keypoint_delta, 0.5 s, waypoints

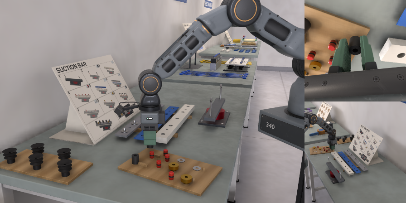R -8 367 870, 0 100 0, 1 0 100, 20. Base. Camera 416, 0 27 96, 100 0 0

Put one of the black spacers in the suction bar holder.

R589400625501500520500500480 B500500500
